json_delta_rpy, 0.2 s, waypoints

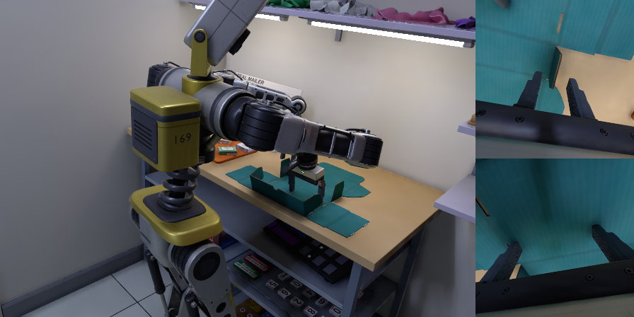R 459 -48 16, 19 2 -98, -12 99 0, 109. L 531 122 74, -7 -1 -100, -12 99 0, 39. Base. Camera -516 -812 660, 59 70 -40, 78 -62 8

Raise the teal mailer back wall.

{"right": {"position": {"x": -3.3, "y": -4.4, "z": -16.1}, "rotation": {"roll": -0.4, "pitch": 0.8, "yaw": 0.0}, "grip": 1.00}, "left": {"position": {"x": 1.5, "y": -1.5, "z": -22.0}, "rotation": {"roll": 0.0, "pitch": 0.7, "yaw": 0.0}, "grip": 0.32}, "base": {"forward": 0.0, "left": -0.2, "turn_left": 0.0}}
